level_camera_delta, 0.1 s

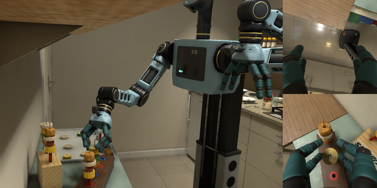R -160 382 977, -16 77 -62, -97 0 26, 29, tips 19 -23 131, 19 23 131, -19 24 131, -19 -24 131. L 304 121 798, 0 100 0, -50 0 86, 112, tips 19 66 131, 19 -66 131, -19 -66 131, -19 66 131. Base. Camera 548, 1 18 98, 100 -4 0

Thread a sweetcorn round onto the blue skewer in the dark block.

R500513500500500500501t500500499i500501500m500487497r500512497 L500500501500500500500 B500500500
